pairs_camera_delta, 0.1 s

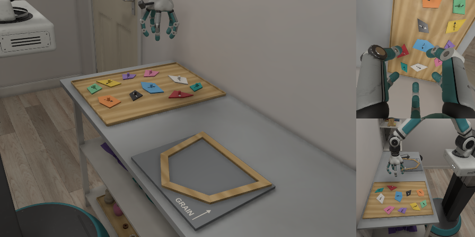R -73 -339 1296, -6 86 50, 9 -50 86, 90, tips 0 -59 147, 48 -16 147, 29 40 147, -29 40 147, -48 -16 147. Base. Camera 641, 6 -86 -51

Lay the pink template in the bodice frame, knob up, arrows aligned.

position x=-5 y=-27 z=+46 rotation rx=-0.1 ry=+7.0 rz=+3.9 grip=-20 thumb thumb_x=+0 thumb_y=+9 thumb_z=+0 index index_x=-11 index_y=+4 index_z=+0 middle middle_x=-7 middle_y=-10 middle_z=+0 ring ring_x=+7 ring_y=-10 ring_z=+0 little little_x=+11 little_y=+4 little_z=+0 | base forward=+0 left=+0 turn_left=+0.0
